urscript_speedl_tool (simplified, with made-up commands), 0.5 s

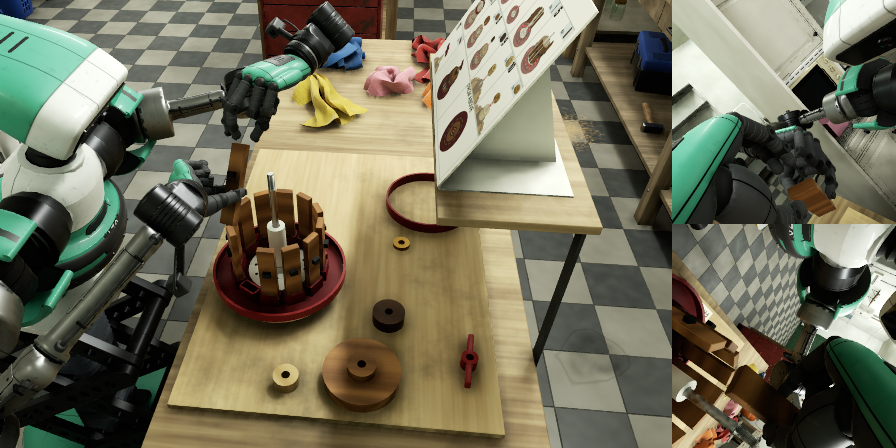R -174 553 710, 59 38 71, -81 22 55, 15, tips 14 26 125, 15 66 125, 7 45 63, -10 43 56, -22 42 51. L -146 478 767, -33 83 -45, 57 55 61, 33, tips 15 -23 124, 23 -71 126, 6 -71 126, -10 -40 66, -21 -39 59. Base. Camera 826, -1 66 75, 100 1 0

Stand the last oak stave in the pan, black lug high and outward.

right: speedl(in_tool([0.000, 0.000, 0.000, 0.00, 0.00, 0.00]), a=5)
right: rq_move(255)
right: set_thumb([0.000, 0.000, 0.000])
right: set_index([0.000, 0.000, 0.000])
right: set_middle([0.000, 0.000, 0.000])
right: set_ring([0.000, 0.000, 0.000])
right: set_little([0.000, 0.000, 0.000])
left: speedl(in_tool([-0.003, 0.002, 0.056, 0.05, 0.00, 0.02]), a=5)
left: rq_move(221)
left: set_thumb([0.000, -0.012, 0.000])
left: set_index([0.000, 0.017, 0.000])
left: set_middle([0.000, 0.017, 0.000])
left: set_ring([0.000, 0.000, 0.000])
left: set_little([0.000, 0.000, 0.000])
set_base([0.000, 0.000, 0.000])
